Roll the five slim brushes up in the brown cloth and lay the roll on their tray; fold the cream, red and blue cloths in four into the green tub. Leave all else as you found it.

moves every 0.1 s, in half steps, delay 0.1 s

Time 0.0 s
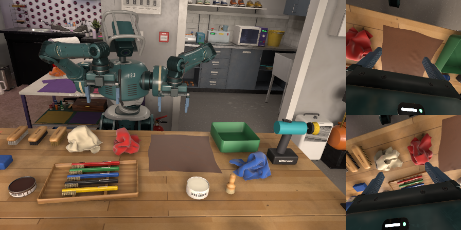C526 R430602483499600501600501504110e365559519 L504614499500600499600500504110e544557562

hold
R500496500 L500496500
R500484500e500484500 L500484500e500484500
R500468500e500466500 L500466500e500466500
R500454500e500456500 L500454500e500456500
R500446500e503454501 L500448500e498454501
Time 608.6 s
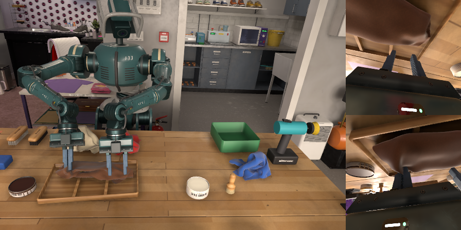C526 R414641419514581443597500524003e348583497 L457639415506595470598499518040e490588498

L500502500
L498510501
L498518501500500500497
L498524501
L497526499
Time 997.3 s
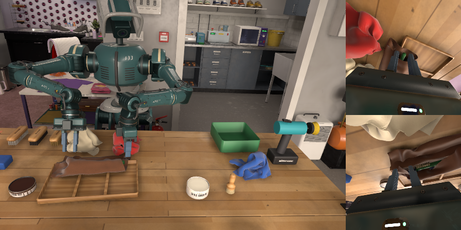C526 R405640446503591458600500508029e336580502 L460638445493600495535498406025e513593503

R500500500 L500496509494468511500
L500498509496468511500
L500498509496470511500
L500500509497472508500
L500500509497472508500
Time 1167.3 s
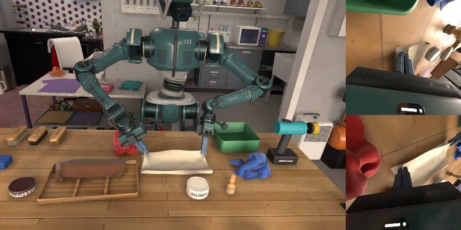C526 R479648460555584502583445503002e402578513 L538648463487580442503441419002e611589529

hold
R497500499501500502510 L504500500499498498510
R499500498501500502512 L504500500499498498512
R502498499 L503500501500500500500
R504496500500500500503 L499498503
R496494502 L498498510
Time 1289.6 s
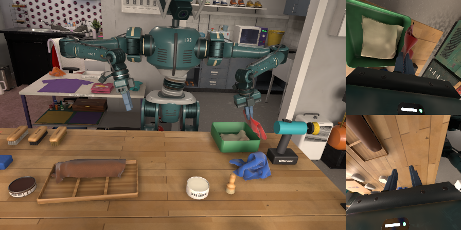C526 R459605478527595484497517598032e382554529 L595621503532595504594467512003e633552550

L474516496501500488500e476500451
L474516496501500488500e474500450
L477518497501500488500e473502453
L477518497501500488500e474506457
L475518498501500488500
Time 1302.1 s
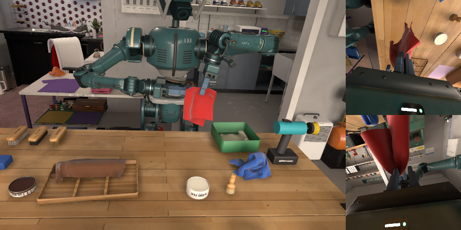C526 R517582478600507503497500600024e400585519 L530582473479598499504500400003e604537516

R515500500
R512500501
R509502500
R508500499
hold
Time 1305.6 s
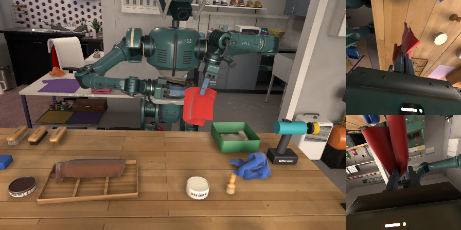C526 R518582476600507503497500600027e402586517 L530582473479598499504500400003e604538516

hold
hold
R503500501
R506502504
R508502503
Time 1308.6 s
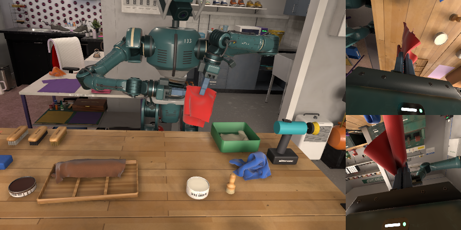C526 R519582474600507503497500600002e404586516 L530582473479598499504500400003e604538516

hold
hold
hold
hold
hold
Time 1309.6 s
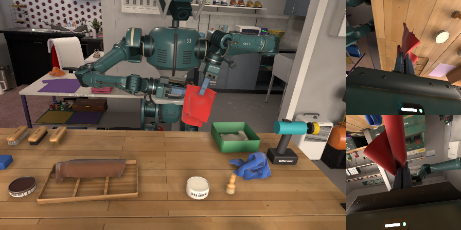C526 R519581474599511503497500600002e403582514 L530582473476597500503500400003e605538517

R497486499500500530500 L494498501498498531500
R497486499499500533500 L494498501499500533500
R498486501499500533500 L494500501499500533500
R498488501498500531500 L494500501498500531500
R497490499499502529500 L494498501499500529500
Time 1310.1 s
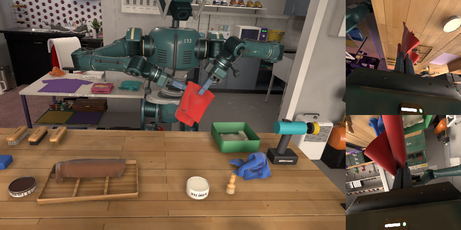C526 R519578474592540503496500600002e403562509 L529582473447585498504500400003e614547523

R497490499500502524500e516442491 L494498501500500524500
R497492499499500518500 L496500500499500518500
R497494499499500512500 L497500499499500512511
L500500500501500506500
R500500500501500502500
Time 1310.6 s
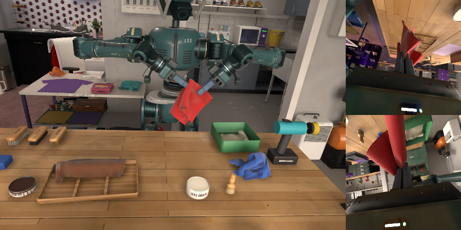C526 R518575473582558502497500600002e406549507 L527581473431573497504500400006e618553527

hold
L500500500500500500515
hold
hold
hold
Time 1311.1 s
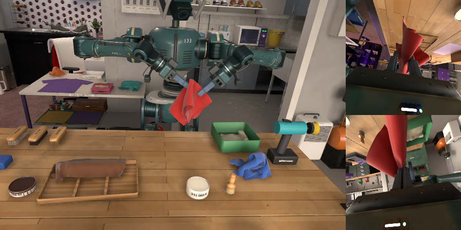C526 R518575473581558502497500600002e407549507 L527581473430572498504501400029e619553527

L500500500500500500515
hold
hold
hold
hold
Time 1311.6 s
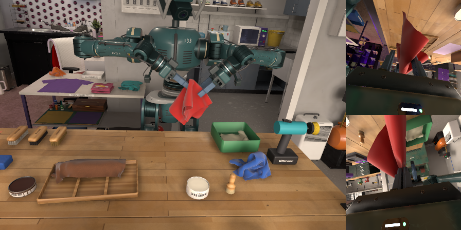C526 R518575473581558502497500600002e407549507 L527581473430572498504501400044e619553527

hold
R500500500504502498500
R500498500506504499500
R500498500509506500500
R502500499511508500500
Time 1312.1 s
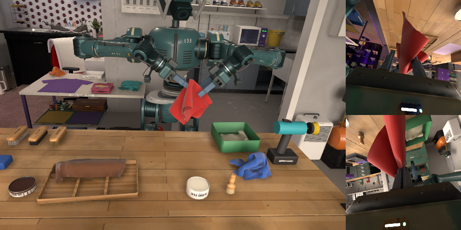C526 R518575473581558503499497600002e407549507 L527581473430572498504501400044e619553527

R502500499514510498500
R500500500517512499500 L502498499
R498500501519514498500
R500498500522514499500 L503498501
R500498500522516499500
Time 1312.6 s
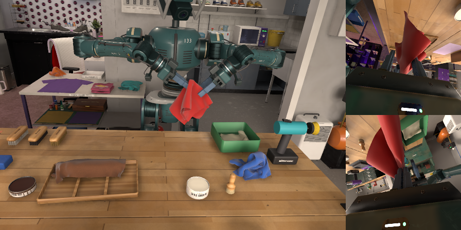C526 R518575473582557502509483598002e406548507 L528581473430572498504501400044e619553527

R502498499523518498500 L502498499
R500500500526518500500 L502498499
R499500498526518500500e499484503 L502498499
R499498498526520500500 L503498501
R500498500529520501500
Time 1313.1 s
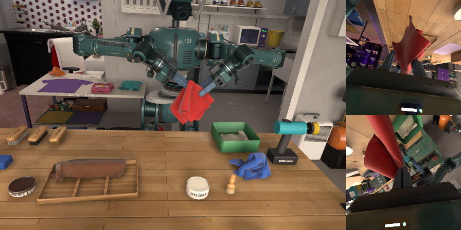C526 R518575473583556502524461589002e406546508 L528581473430572498504501400044e619553527

R500500500530520500500 L500498500
R500500500529522501500 L502498499
R500498500529522501500 L502498499500500500503
R500498500529520501500 L503496501
R499500498529520501500
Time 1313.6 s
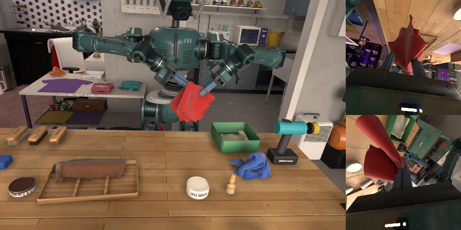C526 R518575473583556501539441571002e406543508 L529580473430572498504501400044e619553527

R501500497529520501500 L502498499
R502498499529520501500e505478502
R500498500529518501500 L503498501
R498498501527518501500 L503498501
R500500500525518502500
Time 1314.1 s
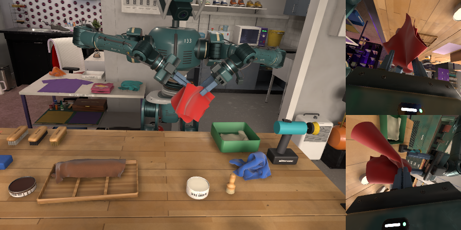C526 R518575473583556501551424541002e407539509 L529580473430572498504501400047e619553528

R500500500523516503500 L502498499
R499500498522514501500
R500500500521514502500
R500500500519512503500 L500500500
R500498500516510502500 L501498502
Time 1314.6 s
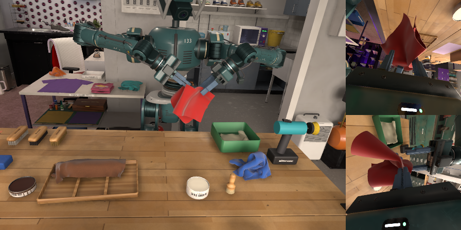C526 R518575473582558502557419517002e408536509 L530579473430572498504501400047e619553528

R500500500513508501500
R500500500511506500500
R500500500506504499500 L502500499
hold
hold
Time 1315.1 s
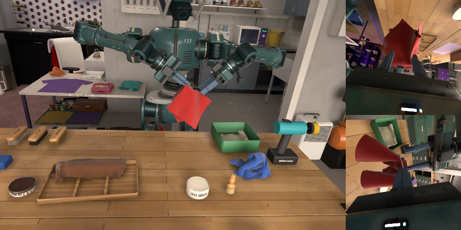C526 R518574473581558503558419502002e408535509 L530579473430572498504501400047e620553528

hold
hold
hold
hold
hold
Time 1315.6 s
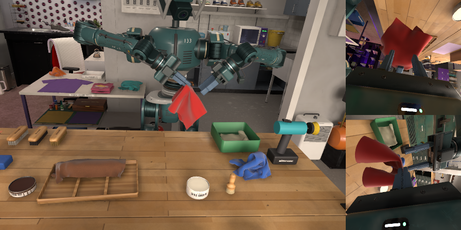C526 R518574473581558502558419502002e408535509 L530579473430572498504501400047e620553528

hold
hold
hold
hold
hold
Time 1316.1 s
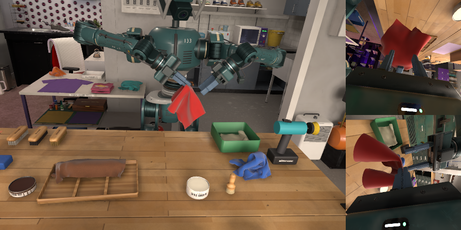C526 R518574473581558502558419502002e408535509 L530579473430572498504501400047e620553528

hold
hold
hold
hold
hold
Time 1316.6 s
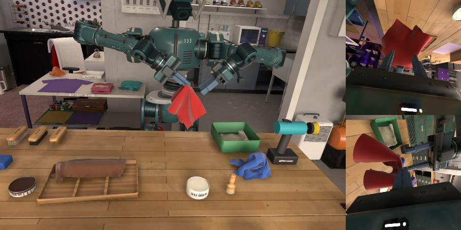C526 R518574473581558502558419502002e408535509 L530579473430572498504501400047e620553528

hold
hold
hold
hold
hold
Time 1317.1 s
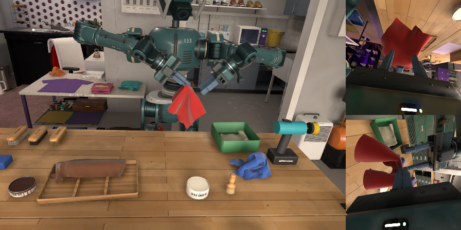C526 R518574473581558502558419502002e408535509 L530579473430572498504501400047e620553528

hold
hold
hold
hold
hold
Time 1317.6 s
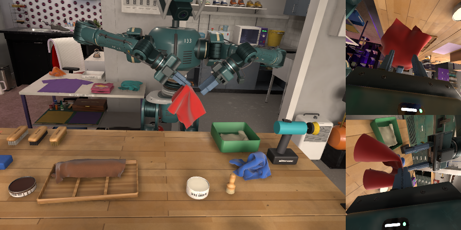C526 R518574473581558502558419502002e408535509 L530579473430572498504501400047e620553528

hold
hold
hold
hold
hold
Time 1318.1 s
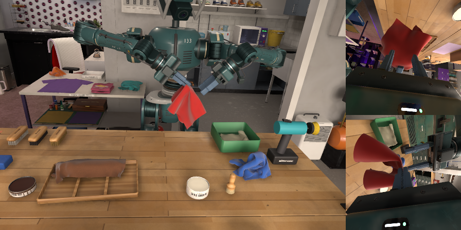C526 R518574473581558502558419502002e408535509 L530579473430572498504501400047e620553528

hold
hold
hold
L500498496500506500503
L503494492500514500506
L506490489500522500500
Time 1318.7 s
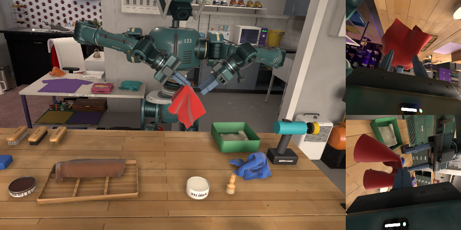C526 R518574473581558502558419502002e408535509 L530579473430572500501501400053e619553527

L508488488500526500500e480494478
L509488485500526500500
L507488486499528498505
L505492487499528498500
L503494486500528500500
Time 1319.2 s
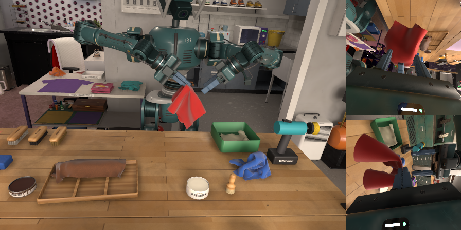C526 R518574473581558502558419502002e408535509 L532575469433572517476500403058e613552521

L499500487500530500500
L494506487500532500504
L491512489500532500500
L487516490499532498500
L485518491499526498500
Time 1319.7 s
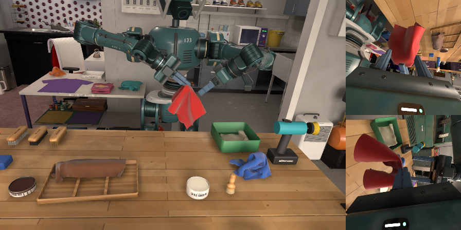C526 R518574473581558502558419502002e408535509 L531576466440572534451501413062e601552511

L487516495500516500500
L490514498500508500500
L492514501e495496498
L492512506e503500501
L492510508e505506502
